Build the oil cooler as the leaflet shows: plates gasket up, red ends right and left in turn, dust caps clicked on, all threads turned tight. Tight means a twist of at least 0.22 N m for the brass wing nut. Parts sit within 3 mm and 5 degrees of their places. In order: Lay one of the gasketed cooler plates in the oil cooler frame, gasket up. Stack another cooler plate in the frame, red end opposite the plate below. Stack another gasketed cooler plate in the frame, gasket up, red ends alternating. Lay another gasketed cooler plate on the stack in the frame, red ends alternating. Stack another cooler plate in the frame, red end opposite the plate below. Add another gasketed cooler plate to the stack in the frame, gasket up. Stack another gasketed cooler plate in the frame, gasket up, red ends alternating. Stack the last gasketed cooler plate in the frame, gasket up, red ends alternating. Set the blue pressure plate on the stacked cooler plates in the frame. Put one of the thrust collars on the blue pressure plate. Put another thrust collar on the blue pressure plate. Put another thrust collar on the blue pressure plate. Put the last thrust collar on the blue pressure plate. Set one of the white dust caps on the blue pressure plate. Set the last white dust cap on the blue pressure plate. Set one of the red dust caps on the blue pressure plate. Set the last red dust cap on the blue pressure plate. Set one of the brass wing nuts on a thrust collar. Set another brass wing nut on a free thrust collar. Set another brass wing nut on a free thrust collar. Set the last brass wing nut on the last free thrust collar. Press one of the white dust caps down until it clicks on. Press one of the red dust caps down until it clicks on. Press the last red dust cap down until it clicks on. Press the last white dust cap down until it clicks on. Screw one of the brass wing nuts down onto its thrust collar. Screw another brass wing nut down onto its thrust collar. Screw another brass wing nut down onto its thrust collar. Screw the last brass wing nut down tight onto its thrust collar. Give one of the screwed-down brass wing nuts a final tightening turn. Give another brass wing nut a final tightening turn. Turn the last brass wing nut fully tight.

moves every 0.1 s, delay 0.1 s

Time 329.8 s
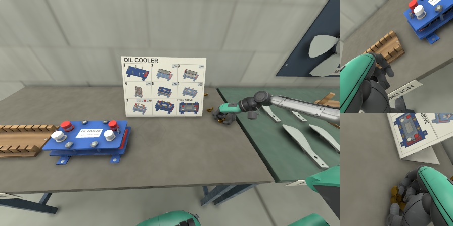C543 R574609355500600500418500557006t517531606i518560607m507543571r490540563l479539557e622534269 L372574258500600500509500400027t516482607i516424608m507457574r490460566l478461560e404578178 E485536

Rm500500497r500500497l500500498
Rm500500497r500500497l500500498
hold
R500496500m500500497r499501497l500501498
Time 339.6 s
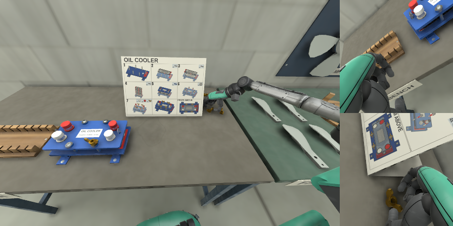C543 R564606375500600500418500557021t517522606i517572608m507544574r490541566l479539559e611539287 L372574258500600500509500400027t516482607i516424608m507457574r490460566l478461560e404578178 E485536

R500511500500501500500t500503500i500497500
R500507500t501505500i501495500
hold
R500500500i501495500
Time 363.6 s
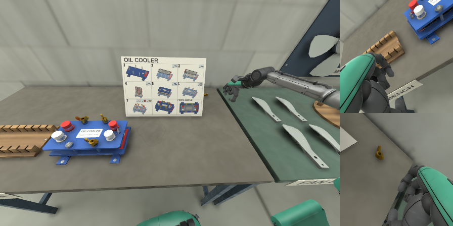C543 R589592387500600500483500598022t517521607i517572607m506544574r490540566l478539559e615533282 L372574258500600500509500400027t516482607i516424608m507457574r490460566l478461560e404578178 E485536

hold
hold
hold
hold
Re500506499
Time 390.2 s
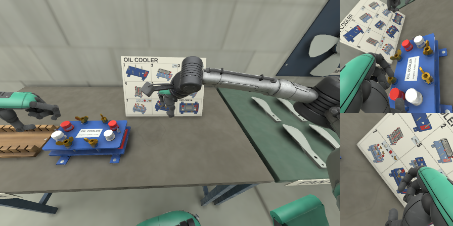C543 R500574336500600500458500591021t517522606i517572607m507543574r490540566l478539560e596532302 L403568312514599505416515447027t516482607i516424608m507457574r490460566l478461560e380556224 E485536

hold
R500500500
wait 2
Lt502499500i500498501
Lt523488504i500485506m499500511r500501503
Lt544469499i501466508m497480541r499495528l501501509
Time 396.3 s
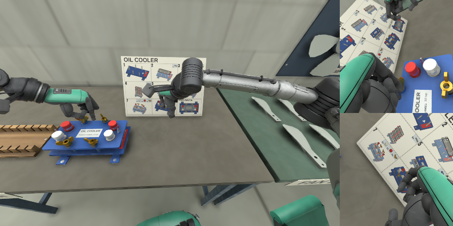C543 R501574336500600500458500591021t517522606i517572607m507543574r490540566l478539560e596532302 L436572325515599504417515447000t521456580i518453624m506457574r490460566l478461560e388564240 E485536

L533500501
L521504501
L511507500
L504508500
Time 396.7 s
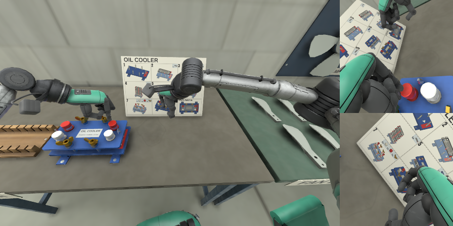C543 R500574336500600500458500591021t517522606i517572607m507543574r490540566l478539560e595532302 L445573326515599504417515447000t521456580i517453624m506457574r490460566l478461560e390565243 E485536

L501508500
L500508500
L499507499
L499507499
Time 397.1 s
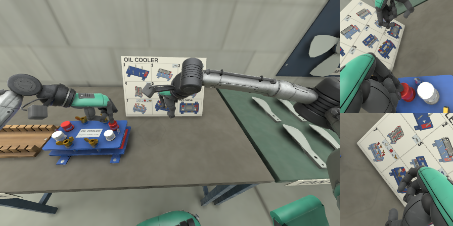C543 R500574336500600500458500591021t517522606i517572607m507543574r490540566l478539560e595532302 L446576326516599505417516447000t521456580i517453624m506457574r490460566l478461560e391567242 E485536

L499509500
L499509500
hold
Li500499500
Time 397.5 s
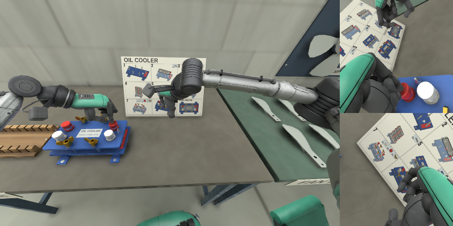C543 R500574336500600500458500591021t517522606i517572607m507543574r490540566l478539560e595533302 L446577326516599506417517447000t521456580i517453624m506457574r490460566l478461560e391567242 E485536

hold
L500507499
L499501499i499498501
L499494497
L500488487i499497501
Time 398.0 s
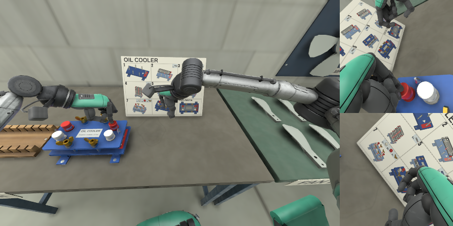C543 R500574336500600500458500591021t517522606i517572607m507543574r490540566l478539560e596533302 L446577325516599505417516447000t521456580i517453624m506457574r490460566l478461560e391567241 E485536

L501486476i500499500
L501492472
L501498476
L500503486
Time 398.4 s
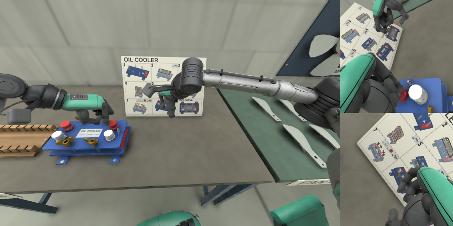C543 R500574336500600500458500591021t517522606i517572607m507543574r490540566l478539560e596532302 L446573316515599505417516447000t521456580i518454624m506457574r490460566l478461560e387566234 E485536

L500507495i500498501
L500508499
L500508499
L500507499
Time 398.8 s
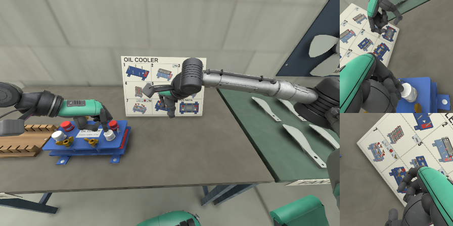C543 R501574336500600500458500591021t517522606i517572607m507543574r490540566l478539560e596532302 L446575314515599505417516447000t521456580i518453624m506457574r490460566l478461560e386566232 E485536

L500507500
L500507500
L500510500i499499500
L500510500
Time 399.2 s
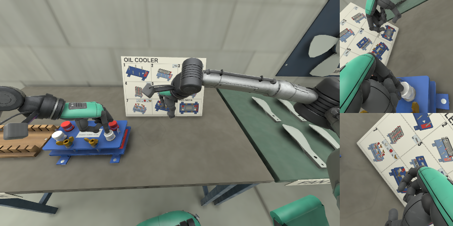C543 R500574336500600500458500591021t517522606i517572607m507543574r490540566l478539560e595533302 L446577314516599505417516447000t521456580i518453624m506457574r490460566l478461560e386567231 E485536

hold
hold
L499501500i499498501
L497494497
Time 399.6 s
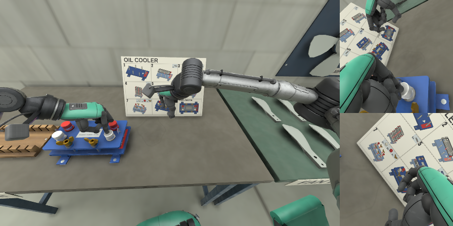C543 R500574336500600500458500591021t517522606i517572607m507543574r490540566l478539560e595533302 L446577314516599505417516447000t521456580i518454624m506457574r490460566l478461560e386567232 E485536

L484489484i499497501
L471488470i500498500
L469496467i500499500
L477505474
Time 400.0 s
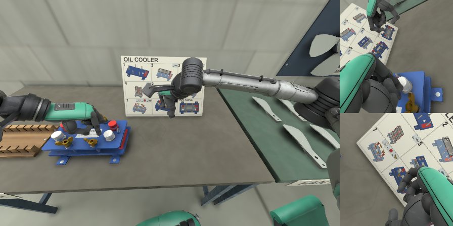C543 R500574336500600500458500591021t517522606i517572607m507543574r490540566l478539560e596532302 L439573306515599505417516447000t521456580i517452624m506457574r490460566l478461560e381561219 E485536

L487511487i500503499
L495514497
L497514502
L495512504i500501500
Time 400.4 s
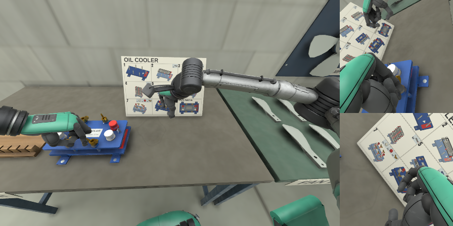C543 R501574336500600500458500591021t517522606i517572607m507543574r490540566l478539560e596532302 L434578301515599505417516447000t521456580i518454624m506457574r490460566l478461560e380559213 E485536

L491507511i500499500
L490503518i500498501
L500501522
L510500521i500498501
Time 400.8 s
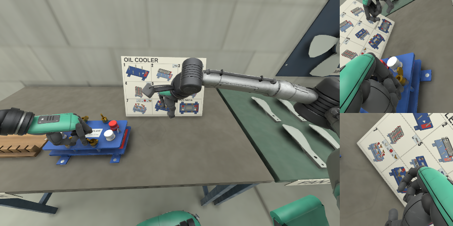C543 R501574336500600500458500591021t517522606i517572607m507543574r490540566l478539560e596533302 L431581306516599504417516447000t521456580i518455624m506457574r490460566l478461560e382563219 E485536

L520500513i499497501
L525500501i499496501
L522500488i499495502
L513499479i499496501
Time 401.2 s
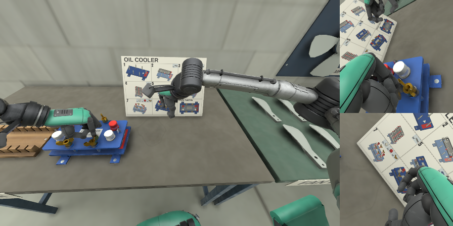C543 R501574336501600500458501591021t517522606i517572607m507543574r490540566l478539560e596532302 L439581310515599504417515447000t521456580i518454624m506457574r490460566l478461560e384565222 E485536

L500500476
L488500478i499497501
L480500488i499497501
L476501500
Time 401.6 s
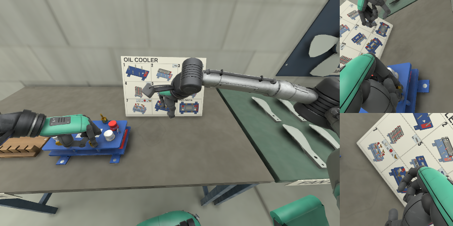C543 R500574336500600500458500591021t517522606i517572607m507543574r490540566l478539560e595532302 L437581301515599505416515447000t521456580i517449625m506457574r490460566l478461560e381561213 E485536

L479501513
L485501523i500502499
L500501526i500502499
L512500523
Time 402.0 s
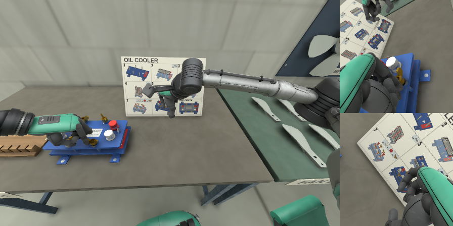C543 R501574336500600500458500591021t517522606i517572607m507543574r490540566l478539560e596533302 L431581307516599504416516447000t521456580i517453624m506457574r490460566l478461560e382563219 E485536

L522500511i500499500
L525499499i499498501
L520499486i499497501
L512500478e493491482
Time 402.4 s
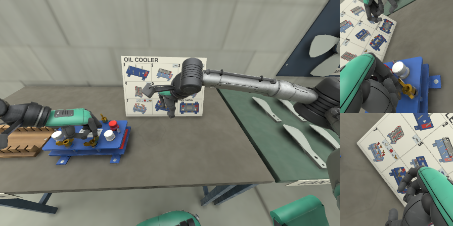C543 R500574336500600500458500591021t517522606i517572607m507543574r490540566l478539560e596532302 L439581310515599504417515447000t521456580i517453624m506457574r490460566l478461560e384565222 E485536

L498500476i499500500e491486474
L487500480i500501500e491484474
L479500490
L476501502
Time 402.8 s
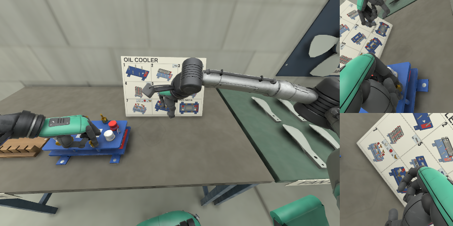C543 R500574336500600500458500591021t517522606i517572607m507543574r490540566l478539560e596533302 L437581301515599505417516447000t521456580i516447626m506457574r490460566l478461560e380559213 E485536

L480501515i500504499
L487501524i500504499
L501501525
L514500521
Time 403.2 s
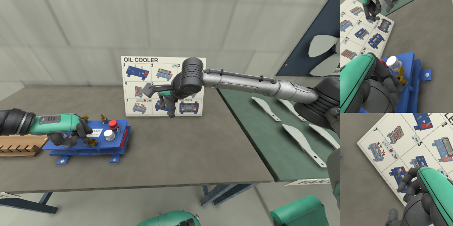C543 R501574336500600500458500591021t517522606i517572607m507543574r490540566l478539560e596532302 L431581307516599505416516447000t521456580i518454624m506457574r490460566l478461560e382562219 E485536

L523499509
L525499497i499497501
L519499485i499496501
L510500478
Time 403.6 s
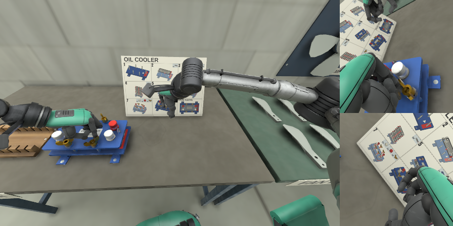C543 R501574336500600500458500591021t517522606i517572607m507543574r490540566l478539560e596532302 L439581309515599504417515447000t521456580i518454624m506457574r490460566l478461560e383564222 E485536

L496500477i499497501
L485500481i499496501
L478500491
L476501503i500502499
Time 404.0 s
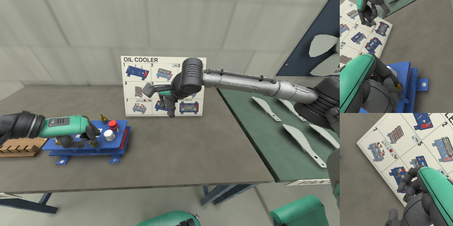C543 R500574336500600500458500591021t517522606i517572607m507543574r490540566l478539560e595532302 L437581301515599505417516447000t521456580i516445627m506457574r490460566l478461560e380559212 E485536

L481501516i501506499
L487501527i500506498
L502501528i500504499
L514501522i500503499
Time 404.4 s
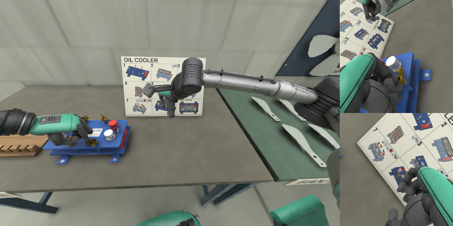C543 R500574336500600500458500591021t517522606i517572607m507543574r490540566l478539560e595533303 L431582306516599505416516448000t521456580i517452624m506457574r490460566l478461560e381561217 E485536

L524500508
L525499495i499500500
L519498486i500499500
L510499483
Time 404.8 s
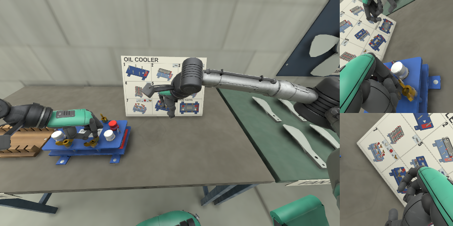C543 R500574336500600500458500591021t517522606i517572607m507543574r490540566l478539560e596532302 L439582309515599505417515447000t521456580i518456623m506457574r490460566l478461560e383564222 E485536

L501500483i500499500
L496500485i500501500
L496500491i500501500
L498500496i501505498
